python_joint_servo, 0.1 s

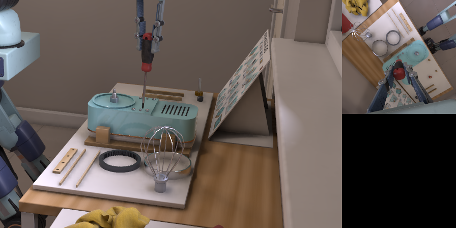R joints 9 19 -9 97 4 64 -86, 490 -132 1029, 0 1 -100, -92 40 1, 31. Torso joints 329. Base. Camera 685 -1514 1366, -8 93 -35, 99 11 6
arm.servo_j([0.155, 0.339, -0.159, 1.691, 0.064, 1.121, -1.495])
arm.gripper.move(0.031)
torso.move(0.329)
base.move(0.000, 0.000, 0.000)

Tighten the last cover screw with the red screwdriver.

arm.servo_j([0.218, 0.338, -0.076, 1.687, 0.034, 1.127, -1.920])
arm.gripper.move(0.022)
